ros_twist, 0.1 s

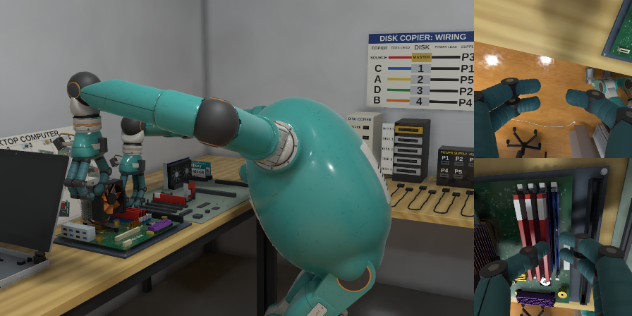R 507 67 61, 4 13 -99, -31 -94 -14, 11, tips 0 -13 143, 12 15 146, -12 15 147. L 425 486 195, 0 0 -100, -15 -99 0, 27, tips 0 23 129, 12 -21 130, -12 -22 130. Base. Camera -87 1540 500, 17 -97 -19, -98 -18 -1

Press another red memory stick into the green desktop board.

right_twist: {linear: {x: 0.003, y: -0.002, z: 0.021}, angular: {x: 0.00, y: 0.00, z: 0.00}}
right_gripper: {position: 0.015}
right_thumb: {thumb_x: 0.000, thumb_y: -0.013, thumb_z: 0.013}
right_index: {index_x: 0.000, index_y: 0.000, index_z: 0.000}
right_middle: {middle_x: 0.000, middle_y: 0.000, middle_z: 0.000}
left_twist: {linear: {x: 0.000, y: 0.000, z: 0.000}, angular: {x: 0.00, y: 0.00, z: 0.00}}
left_gripper: {position: 0.027}
left_thumb: {thumb_x: 0.000, thumb_y: 0.000, thumb_z: 0.000}
left_index: {index_x: 0.000, index_y: 0.000, index_z: 0.000}
left_middle: {middle_x: 0.000, middle_y: 0.000, middle_z: 0.000}
cmd_vel: {linear: {x: 0.000, y: 0.000}, angular: {z: 0.00}}
